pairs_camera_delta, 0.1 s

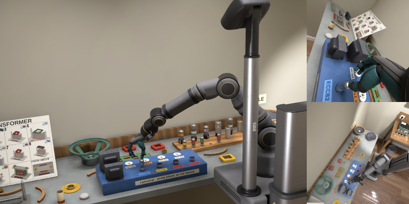R -71 239 1605, 5 96 28, -90 -7 44, 31, tips 12 17 104, 18 61 105, 3 61 106. Base. Camera 793, -5 -96 -28

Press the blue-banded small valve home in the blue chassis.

position x=+3 y=+18 z=+5 rotation rx=+0.0 ry=+0.1 rz=-0.2 grip=-2 thumb thumb_x=+0 thumb_y=+1 thumb_z=+1 index index_x=+0 index_y=-1 index_z=+0 middle middle_x=+0 middle_y=+1 middle_z=-1 | base forward=+0 left=+0 turn_left=+0.0
